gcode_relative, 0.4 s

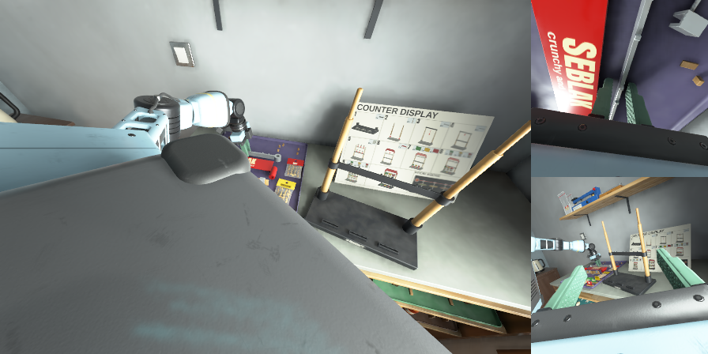R 362 -366 293, 40 90 18, 91 -40 -1, 101. L 449 623 21, 12 -17 -98, 81 58 -1, 20. Base. Head 50 47. Camera 86 61 576, 43 52 -74, 77 -64 0

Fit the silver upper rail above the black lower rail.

T2 G91 G1 X0.0 Y-0.8 Z-2.8 A0.2 B-0.2 C0.0 S20.4
